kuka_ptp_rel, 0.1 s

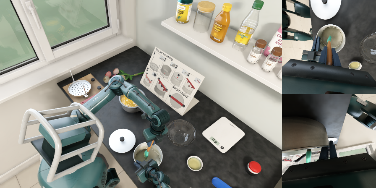R joints 103 43 -118 123 -40 30 114, 311 0 60, -25 76 -60, -95 -30 1, 5. L joints 112 17 -91 91 120 -98 -9, 394 19 188, -16 2 -99, 98 8 -16, 13. Torso joints 255. Base. Camera 155 -399 1091, 27 61 -75, 92 -39 1

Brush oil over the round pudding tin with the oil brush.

R: GRIP(0.4)
L: PTP_REL {A1 1.25, A2 0.23, A3 0.15, A4 0.83, A5 -1.13, A6 0.76, A7 2.36}
L: GRIP(0.0)
